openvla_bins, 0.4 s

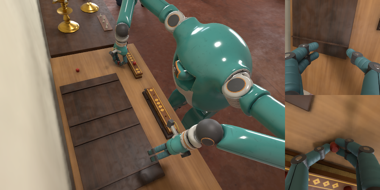R -143 -199 1103, -17 57 80, -77 -59 26, 8, tips 0 -12 142, 12 13 145, -12 13 144. L 65 211 660, -50 47 73, 78 -12 62, 58, tips 0 38 145, 12 -37 146, -12 -37 146. Base. Camera 793, 11 -59 -80

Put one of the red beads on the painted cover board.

131 115 111 128 128 128 0 128 130 127 128 126 127 128 127 128 128 128 128 128 128 128 119 128 128 128 128 128 128 128 128 128 128 128 128
